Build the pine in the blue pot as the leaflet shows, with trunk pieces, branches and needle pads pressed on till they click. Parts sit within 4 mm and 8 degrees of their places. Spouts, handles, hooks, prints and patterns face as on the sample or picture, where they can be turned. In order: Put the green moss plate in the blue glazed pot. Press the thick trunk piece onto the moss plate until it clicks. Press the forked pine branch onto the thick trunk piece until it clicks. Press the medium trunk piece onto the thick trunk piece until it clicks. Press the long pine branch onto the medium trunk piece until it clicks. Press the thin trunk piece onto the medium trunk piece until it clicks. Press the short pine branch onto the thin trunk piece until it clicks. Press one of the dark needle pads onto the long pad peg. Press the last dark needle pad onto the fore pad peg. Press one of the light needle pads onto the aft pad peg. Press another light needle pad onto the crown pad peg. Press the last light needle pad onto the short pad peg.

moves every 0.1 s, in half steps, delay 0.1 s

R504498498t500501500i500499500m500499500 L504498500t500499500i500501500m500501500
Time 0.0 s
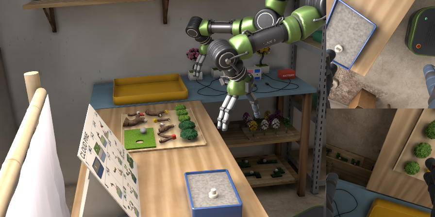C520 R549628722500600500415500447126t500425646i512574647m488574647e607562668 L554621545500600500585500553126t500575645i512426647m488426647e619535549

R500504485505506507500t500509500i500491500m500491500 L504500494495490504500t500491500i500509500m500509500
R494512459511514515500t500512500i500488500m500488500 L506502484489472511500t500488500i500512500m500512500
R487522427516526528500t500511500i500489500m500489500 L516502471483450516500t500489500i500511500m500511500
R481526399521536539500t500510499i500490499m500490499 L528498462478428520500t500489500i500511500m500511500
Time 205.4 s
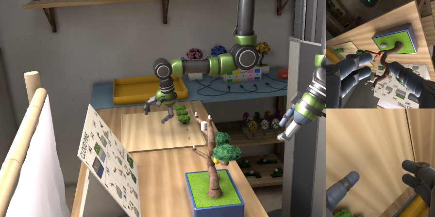C520 R484659670456586527413452510064t500459645i512540647m488540646e579596658 L572607488471577557449538423026t500522645i512479647m488479646e623595543

R536510652509436470500
R548510649508440466500
R559508645507442465500
R567504639503446462500
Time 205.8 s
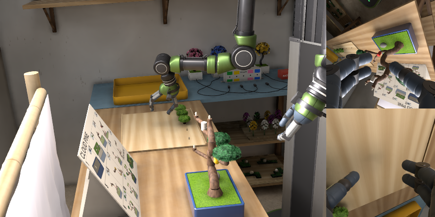C520 R491661692464592517408468480064t500459645i512540647m488540646e578596658 L572607488471577557449538423026t500522645i512479647m488479646e623595543

R575500636503450460500
R580498629501454461500
R583496619501458461500
R576494603499466466500
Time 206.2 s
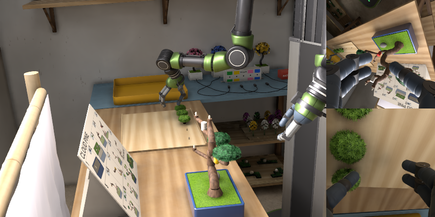C520 R507661716485599508413491451064t500459645i512540647m488540646e575596661 L572607488471577557449538423026t500522645i512479647m488479646e623595543

R565494581498474470500
R541494550500484480500
R519496525
hold
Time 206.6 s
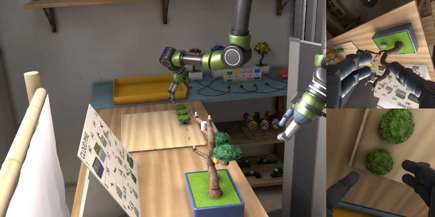C520 R513661724495600506418499443064t500459645i512540647m488540646e573596663 L572607488471577557449538423026t500522645i512479647m488479646e623595543

hold
hold
R501516502501500502500
R501532502
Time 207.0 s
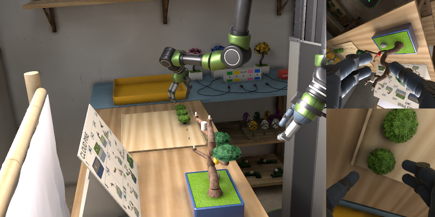C520 R513661724495600507418500443064t500459645i512540647m488540646e573596663 L572607488471577557449538423026t500522645i512479647m488479646e623595543

R499548503
R499552503501498502500t500504500i500496500m500496500
R499546503t500505500i500495500m500495500
R501536502t500505500i500495500
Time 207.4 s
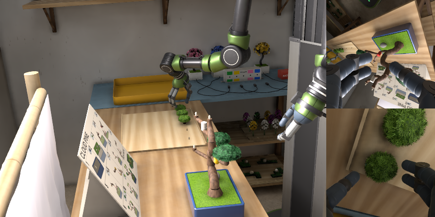C520 R513670725495600507418500443059t500461645i512537647m488538646e572596664 L572607488471577557449538423026t500522645i512479647m488479646e623595543

R501522502t500505500i500495500m500495500
R501510502t500505500i500495500m500495500
Rt500505500i500495500m500495500
Rt500505500i500495500m500495500
